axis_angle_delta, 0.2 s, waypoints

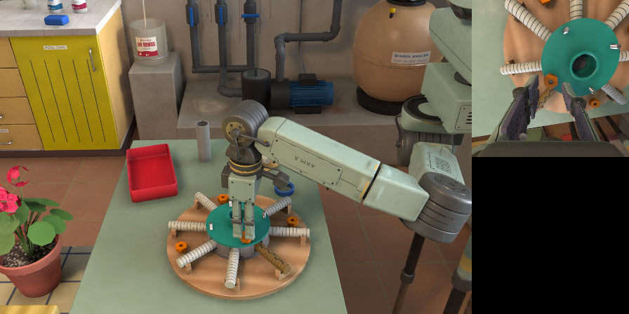R 651 218 120, 0 0 -100, -18 -98 0, 37. Base. Camera 626 929 775, 5 -83 -56, -100 -4 -2

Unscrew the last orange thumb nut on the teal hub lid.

position: 0.0 0.0 0.0; rotation: 0.26 -0.20 -0.95 0.3
base: 0.0 0.0 0.0
